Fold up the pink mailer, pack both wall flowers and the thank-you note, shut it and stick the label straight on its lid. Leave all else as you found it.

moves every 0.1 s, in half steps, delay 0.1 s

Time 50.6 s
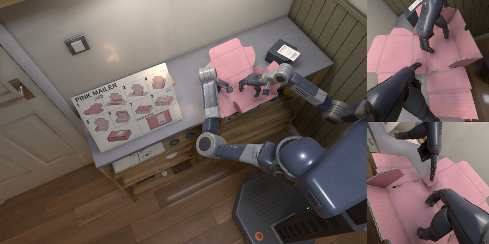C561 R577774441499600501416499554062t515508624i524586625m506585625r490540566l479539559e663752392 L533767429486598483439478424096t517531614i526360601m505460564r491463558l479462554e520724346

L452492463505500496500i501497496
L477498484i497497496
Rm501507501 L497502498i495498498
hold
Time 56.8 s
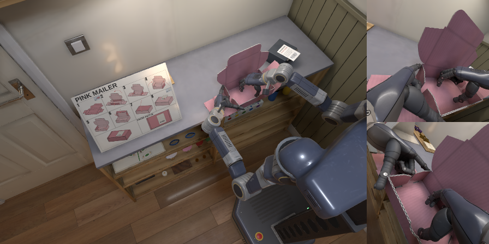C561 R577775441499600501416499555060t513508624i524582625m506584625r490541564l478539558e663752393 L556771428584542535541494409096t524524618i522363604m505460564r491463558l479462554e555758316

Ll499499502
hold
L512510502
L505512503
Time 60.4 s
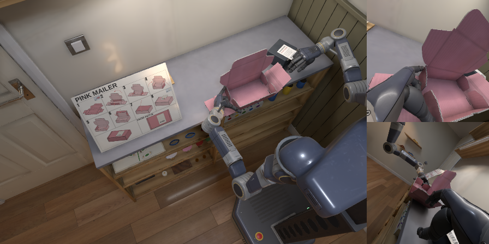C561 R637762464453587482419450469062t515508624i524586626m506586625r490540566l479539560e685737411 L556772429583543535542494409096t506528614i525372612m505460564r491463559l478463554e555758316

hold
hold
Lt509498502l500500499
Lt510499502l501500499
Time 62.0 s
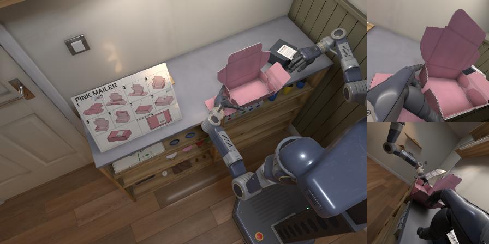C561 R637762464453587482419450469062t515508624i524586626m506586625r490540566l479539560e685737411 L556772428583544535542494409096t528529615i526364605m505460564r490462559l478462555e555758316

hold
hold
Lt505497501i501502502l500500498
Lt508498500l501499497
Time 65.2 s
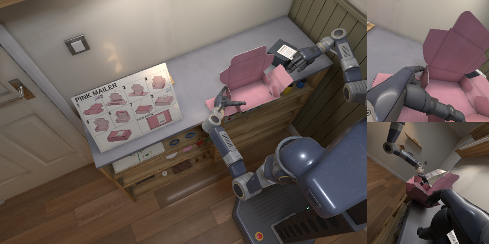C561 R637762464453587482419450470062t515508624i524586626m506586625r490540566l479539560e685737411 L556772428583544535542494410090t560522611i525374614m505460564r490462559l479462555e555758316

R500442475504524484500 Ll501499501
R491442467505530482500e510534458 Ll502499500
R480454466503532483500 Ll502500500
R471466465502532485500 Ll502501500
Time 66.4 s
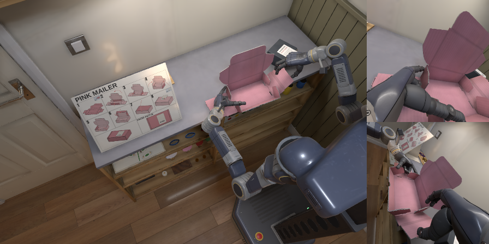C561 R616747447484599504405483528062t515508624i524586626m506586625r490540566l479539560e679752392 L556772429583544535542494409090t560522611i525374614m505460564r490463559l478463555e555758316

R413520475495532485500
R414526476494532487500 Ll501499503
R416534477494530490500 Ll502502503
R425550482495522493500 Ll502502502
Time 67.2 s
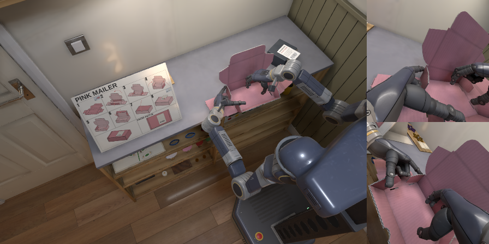C561 R583767439501600500421501562062t515508624i524586626m506586625r490540566l479539560e664752393 L556772429583544535541494409089t560522611i524375614m505460564r491463560l481463554e555758316

R497546498 L501504494499502495500l497501502
R503536499502500501500e513508489 L487486490493508496500t504499498l497498502
R503526499 L468468488488516498500t506499497l498495502
R504524498 L452470487488522505500t505499498l500496500
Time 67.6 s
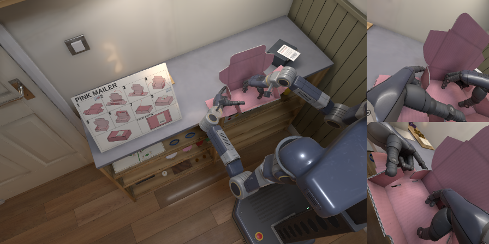C561 R581774439499600501422499562062t515508624i524585625m506585625r490540566l479539560e666754389 L554770427584544530538490408089t562522610i524376615m505460564r490463559l478464555e553757317

L445486487491528511500l501499499
Rm501501501 L449494489494530515500e426456529
L457494491495528518500l501501499
Ri500503500 L462496494494528519500
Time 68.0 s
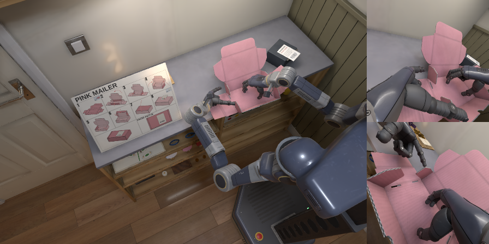C561 R581775439499600501422499562062t515507624i524584625m506585625r490540566l479539560e666754390 L543767424584553509519487403087t566521609i524377616m505460564r490463559l478461555e537749323

L465498496494528519500
L468498500496528519500
Rt500502501i499503500m501502501 L469500501498528520500
L471500502498526520500
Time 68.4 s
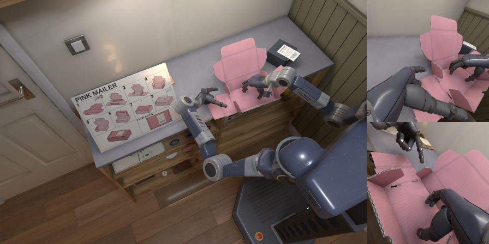C561 R581775439499600501422499562062t515507624i524584625m506585625r490540566l479539560e666754390 L535767422576565490500485401087t566521609i524377616m505460564r490463559l478462555e527740330

Ri499503500m500503501 L475500504500526521500
Rm500503501 L475498507500528521500
L474498508500528521500
L474498508501528522500
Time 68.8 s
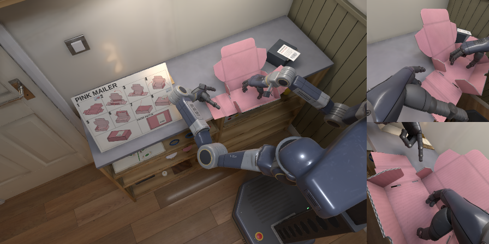C561 R581774439500600501422499563063t515507625i523586625m506585625r490540566l479539560e666753390 L528767423562575476482483403087t566521609i524377616m505460564r490463559l478462555e521731339

Rt500502500i501501500m500503501 L474498508504526521500
Rm501504501 L476498509504526521500
L479500509503524518500
Rt500503500i501500500 L489500507501516510500
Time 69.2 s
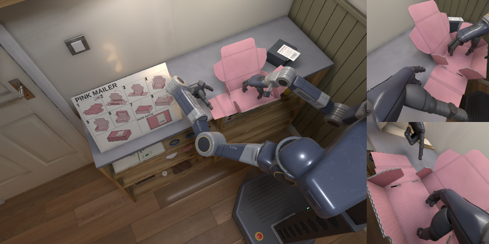C561 R581774439500600501422499563063t515507624i523587625m506585625r490540566l479539560e666753390 L522767424543584467466482408087t566521609i524377616m505460564r490463559l478462555e520722347

hold
Rm500504502 L502498501
hold
Ri500499501m500505502 Lt488505503i501490493
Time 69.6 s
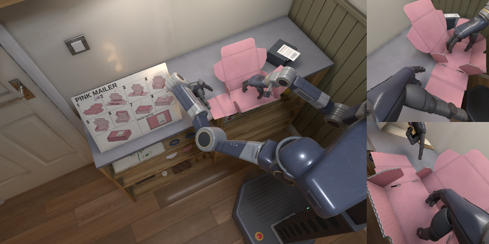C561 R581774439500600501422499563063t515507624i524587625m507585625r490540566l479539560e666754390 L520767425540585465462481410087t566521609i524377616m505460564r490463559l478462555e520719351

L500500500t475511503i501492494
Ri499499500 Lt475511502
Lt478507501i501494495
Ri499498499 Lt480502502i501492493
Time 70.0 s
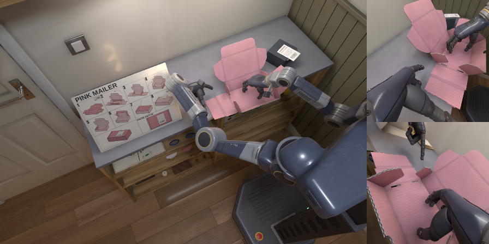C561 R581774439499600501422499563063t515508624i524586626m506585625r490540566l479539560e666754390 L520767425540585465462481410096t542531612i525369610m505460564r490463559l478462555e520719351

Rt500504501i500499500 Lt478500502i501493493
Rm500506501 Li501495494
Li501495494
Li501495494
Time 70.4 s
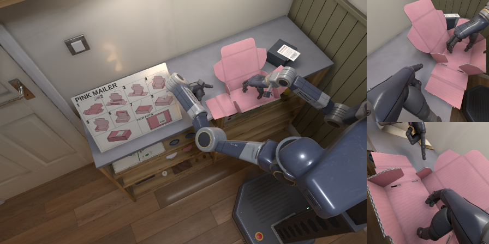C561 R581774439499600501422499563062t515508625i523585625m506585625r490540566l479539560e666754390 L520767425540585465462481410096t521528616i526363605m505460564r490463559l478462555e520719351

Li501495494
Li501495494
hold
Rt501503500i500501500 Li500495494
Lt499503498i500495494
Li500495494
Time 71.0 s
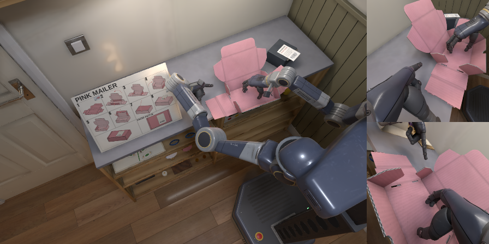C561 R581774439500600501422499562062t515508625i523585626m506585625r490540566l479539560e666753390 L520767425540585465462481410096t518528616i527358600m505460564r490463559l478462555e520719351

Rt501503500 L502502501
Ri501501500m500506502
L502502501i501500500
Rt501503500 Li500501501
hold
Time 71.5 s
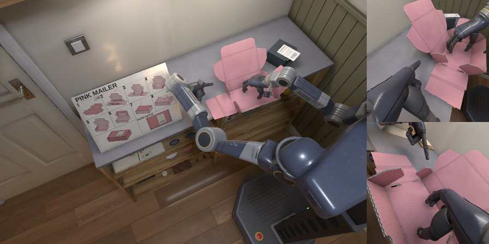C561 R581774439499600501422499562062t515508625i524586626m506585625r490540566l479539560e666754390 L520767425540585465462481410096t517531614i527354594m505460564r490463559l478462555e520719351

Ri499499500m500507501
R505520499 Li500501501
R505514499
R503510502498498499500
R501510505498494499500
R500510509498490499500
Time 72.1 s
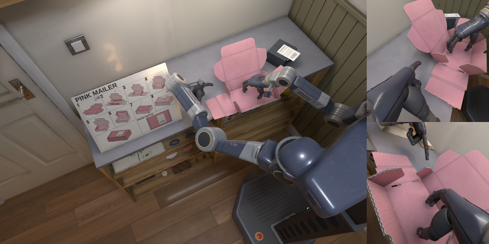C561 R581774439500600501421499561062t516508624i524585625m506586625r490540566l479539560e666754390 L520768425540585465462481410096t517531614i527356596m505460564r490463559l478462555e520719351

R499510511498490499500t499503500
R499514511498492499500
R500522507i500501500
R503524502t497503500
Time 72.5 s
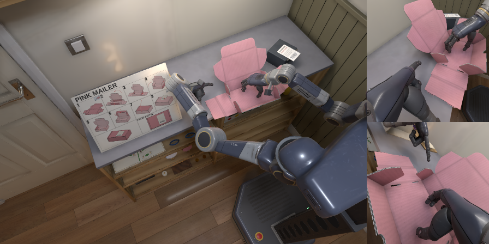C561 R580774441499600501417499556063t517507624i523584625m506586625r490540566l479539560e666753392 L520767425540585465462481410096t517531614i527356596m505460564r490463559l478462555e520719351

R504526500i501502500
Rt496505500
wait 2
R506512501t495506500
R509492500m501506502
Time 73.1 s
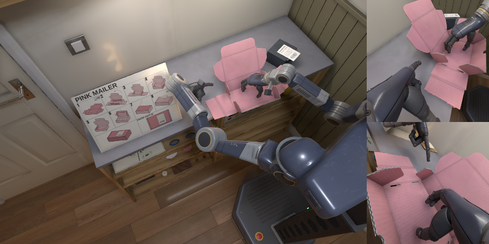C561 R580774441499600501417499556064t517507624i524586625m506586625r490540566l479539560e665752392 L521767425540585465462481410096t517531614i527356596m505460564r490463559l478462555e520719351

R513482505498508496500
R523480508494522494500t501498500m500501500
R529484510493530492500t502496500i499499500m499495499
R529490510493534492500
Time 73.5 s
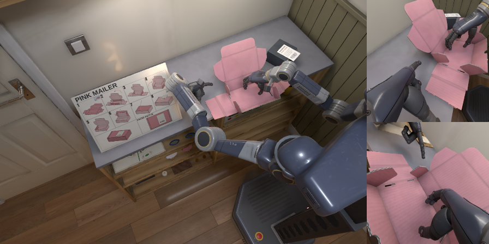C561 R583772442502600498422503562062t512512624i524586625m507591627r490540566l479539560e665752393 L520768425540585465462481410096t517531614i527356596m505460564r490463559l478462555e520720351

R523500513492528493500m500496499
R513512517496518495500t501499500
R503512518498508496500
R495504518498498499500
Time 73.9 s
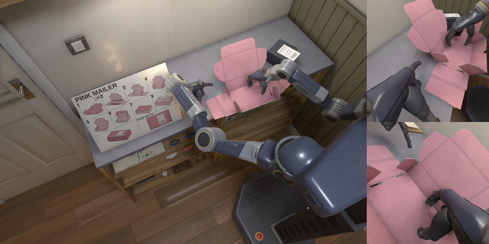C561 R587773445506599492437510577062t515508624i523585625m506586625r490540566l479539560e663751394 L520768425540585465462481410096t517531614i527356596m505460564r490463559l478462555e520720350

R492500518500494500500
R492500518502492501500
R494500515502494501500
hold
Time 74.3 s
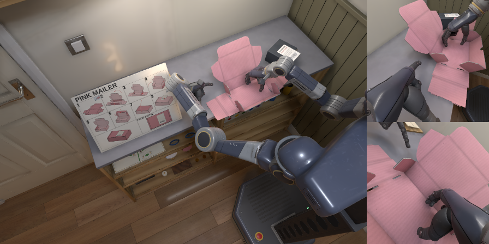C561 R585773450507599492434510574062t515508624i523585625m507586625r490540566l479539560e662749397 L520768425540585465462481410096t517531614i527356596m505460564r490463559l478462555e520720350

R501492494
R499482481
R493484473502492501500
R488498468506482506500
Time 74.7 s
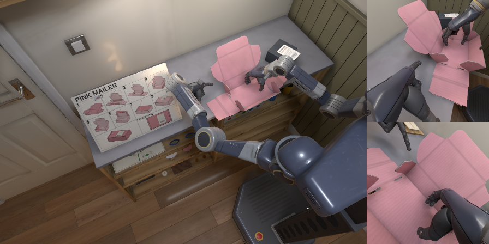C561 R584771448507600493433510574062t515508624i523585625m507586625r490540566l479539560e661748398 L520768425540585465462481410096t517531614i527356596m505460564r490463559l478462555e520720350

R485510466508476509500
R487512467507474511500
R491514476507480508500
R496520486502490504500
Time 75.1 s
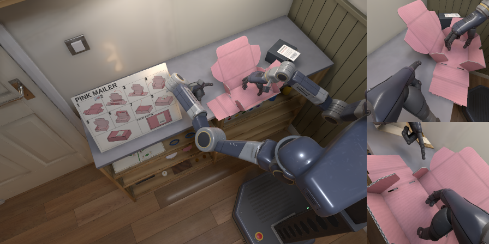C561 R581773441501600499421502561062t515508624i523585625m507586625r490540566l479539560e664752393 L520768425540585465462481410096t517531614i527356596m505460564r490463559l478462555e520720350

R500522496501496503500
R501522498
R504524498
hold
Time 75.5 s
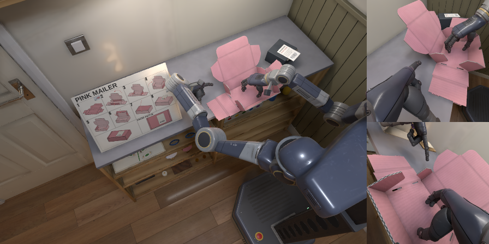C561 R580774441499600501419499558062t515508624i523585625m506585625r490540566l479539560e665753391 L520767425540585465462481410096t517531614i527356596m505460564r490463559l478462555e520719350

R504524498i501501500
hold
Ri501502500m500502501
Rt500501501 L515502502499502506500
R505524496499500497500 L535508506496506516500
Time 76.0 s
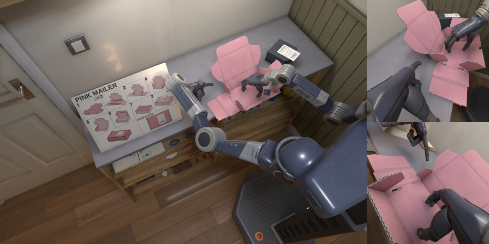C561 R580775441499600500419499558062t515507624i524584625m507584625r490540566l479539560e665753391 L521768425539585465462481410096t517531614i527356596m505460564r490463559l478462555e520719351

Rm499503501 L547516511494498510500e505512496
Ri500502500 L552520514495484493500
Rt500501500 L551518515497480485500
Rm500503501 L547514518500486488500
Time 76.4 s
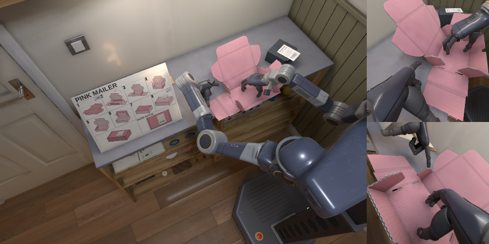C561 R580774441500600501419499558062t515508625i524586625m506585625r490540566l479539560e665753391 L531771427540584464467477408096t517531614i527356596m505460564r490463559l478462555e521723349

Rm500504501 L546508517502488492500
L548504509504482489500
Rt501502500 L543502497509476484500
L534500489514476483500
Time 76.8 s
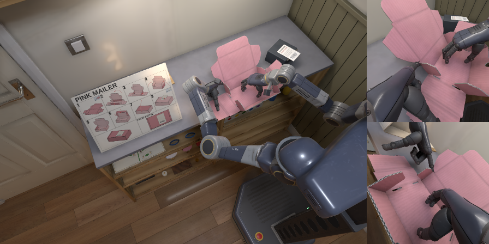C561 R580774441500600501419499558062t515508624i524586625m506585625r490540566l479539560e665753391 L540773430549582470475480405096t517531614i525357598m505460564r490463559l478462555e525729346

L531502486517476482500i506499498
Rm500505501 L533504487517476482500i509499497
Rt501502501m501505501 L532504488518476485500i511499497e536550440
L531504490519474488500i511498497
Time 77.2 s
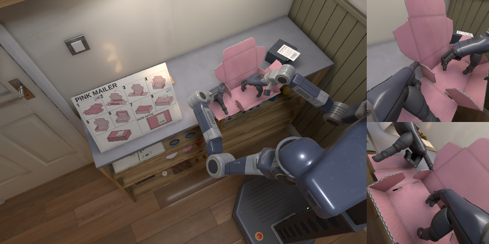C561 R580775441499600501419499558063t515508624i524586625m506585625r490540566l479539560e665753391 L548774428565576493496494400096t517531614i526357597m505460564r490463559l478462555e530742333

L532502493518474489500
Rm501505502 L533502494518472489500i505500500
L534500497515470490500i500500501
Ri500500501 L533500498511470493500i495501502
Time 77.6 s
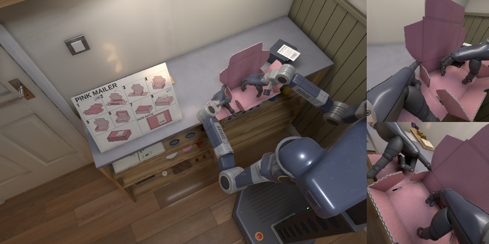C561 R580774441500600501419499558062t515508625i524586625m506585625r490540566l479539560e665753391 L553775427570570514515504401096t517531614i532356595m505460564r490463559l478462555e542753321

Ri500499500 L531500502509470492500i492502502
L531500506507472488500i491504504
Rm500506501 L524498507502478480500
L514496503497490473500i499504504
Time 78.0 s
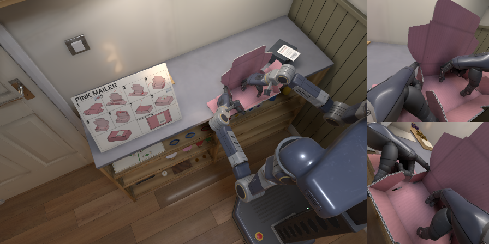C561 R580774441500600501419499558062t515508625i524586625m507585626r490540566l479539560e665753391 L560774428570561536540508409096t514531614i522357597m505460564r490463559l478462555e558759314

L512496502494496467500t508500501i506503503
Rt501501500 L512498502492500466500t516500501i512502501
L512500502494500474500t522500500i512500499l501501500
Lt524502498i513498497
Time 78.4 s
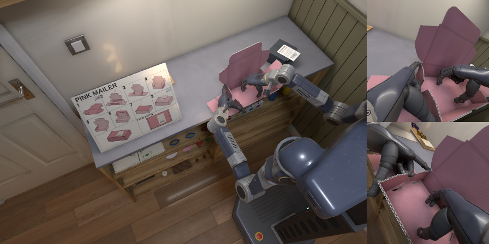C561 R580774441500600501419499558062t515508625i524586625m506585625r490540566l479539560e665752391 L560771428581545537543495410096t516530615i527359599m505460564r490463559l479462554e559759314

Lt520501498i507499499l502502500
Rt501502500m501507501 Lt514500499i500500501
L515506502498500496500
hold
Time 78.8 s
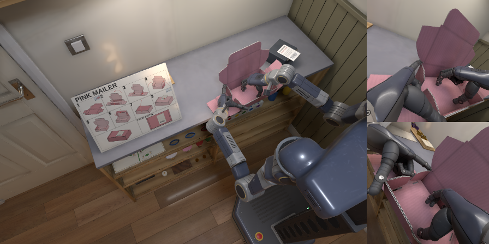C561 R580774441500600501419499558062t515508624i524586625m506585625r490540566l479539560e665753391 L560771429582543537543495410096t531532613i535356596m505460564r490463559l480463554e558759315

Rm501507501 Lt488496503i488509510l499498500
L511508501t484496503l498496500
Rt502502500i499499500 Lt486496503i491508509l498496501
Lt497497502i500503504l498497502
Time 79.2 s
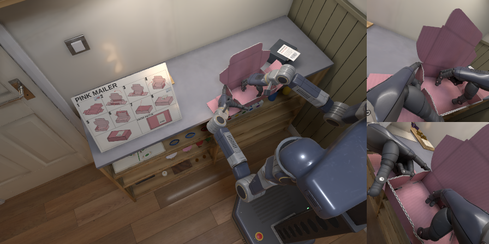C561 R580774441500600501419499558063t515508624i524586625m506585625r490540566l479539560e665753391 L561771429583542537544494410096t525531614i525359599m505460564r490463559l479462554e559759314

Lt500498502l499500502
Lt499498501i501503503l501502503
Rt502501501 Lt497500500l502503501
Ri500498501
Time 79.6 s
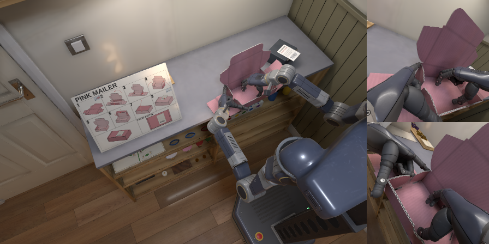C561 R580775441500600501419499558062t515508624i523586625m506586625r490540566l479539560e665753391 L561771428582542538545494411096t521528616i524359600m505460564r490463559l478461556e559759314

Rm500507502
hold
Rm500505501
Ri500499499
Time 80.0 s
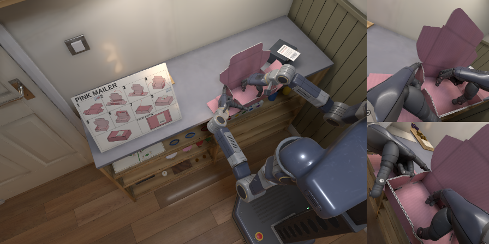C561 R580774441499600501419499558062t515508625i523584625m507587625r490540566l479539560e665753391 L561771429582542538544494411096t519529616i523359600m505460564r490463559l479462555e559759314

hold
Ri501500499m500504501 L507510500
L504514498
L502516497t497499500l500500499
Ri500501500m500503501 L502516497t494499500l500500498
R504504498497496498500 Lt493498501l501499497
R506462501497488498500m500502501 Lt495497502i499503503
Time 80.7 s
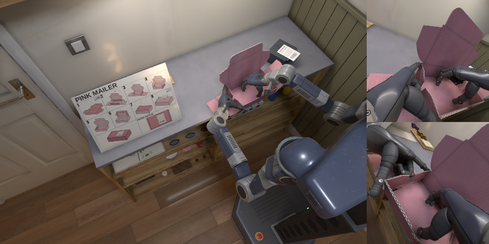C561 R580774441499600501419499558063t515508625i524585625m507587625r490540566l479539560e665753391 L561771428582543538544494410096t516530615i524359600m505460564r490463559l479462554e559759314

R516424504499482502500t500499500e505480535 Lt497498501i497503503l501499499
R534408508501476505500t499499499m500497499e514480536 Lt499505497i497504504l501500501
R554418510503472506500m500496499e525486526
R565428514504470509500t499499500 Lt498502498i498504504l498501503
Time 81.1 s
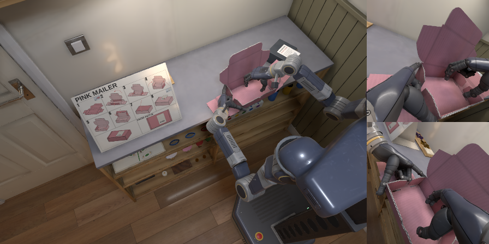C561 R584762442499600500412499547063t516509625i524585625m507589626r490540566l479539560e666749397 L561771429582543537543494410096t512525617i522360601m505460564r491463558l481461552e559759314

R575438518503470511500 Lt495498501i498504504l498501505
R581446523504468514500 Lt493494502l497501506
R586462531503466515500 Lt494494502i498503503l498500506
R590482540501466514500 Lt496502498i499503503l499498504
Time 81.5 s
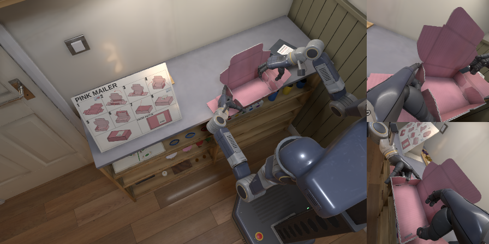C561 R599748446490599503404489526063t515508625i524585625m507586625r490540566l479539560e673748400 L561771428582543537544494410096t508524617i521361602m505460564r490463559l479463555e559759314

R592496545500466516500 Li499503503l501497502
R591500547499466518500
R591502547499468518500
R589502546499468518500
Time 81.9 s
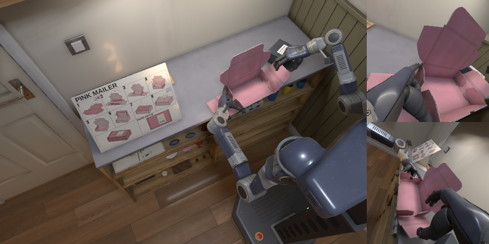C561 R619745455477597500403477500063t515508625i524585625m507586625r490540566l479539560e681745402 L561771428582543538544494411096t504527615i520361602m505460564r490462559l480462556e560759314

R578518540498468520500
R561542535495470520500
R542562527495472520500
R529572519495474520500
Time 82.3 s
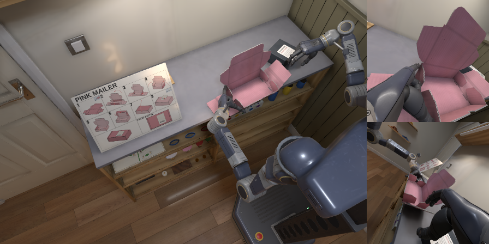C561 R636749464463592491410462479063t515508625i524585625m507586625r490540566l479539560e686739408 L561771428582544538545494411096t504527615i520361602m505460564r490462559l480462556e560759314

R520568514495480518500
R509540508497490510500
R502512501
hold
